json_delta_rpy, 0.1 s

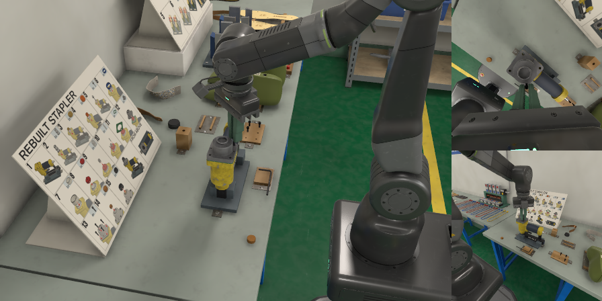R 421 -85 987, 0 0 -100, 70 -71 0, 7. Base. Camera 261 821 1673, 15 -77 -62, -98 -20 1

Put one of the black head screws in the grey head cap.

{"arm": {"position": {"x": 0.2, "y": -0.1, "z": -3.4}, "grip": 0.00}}
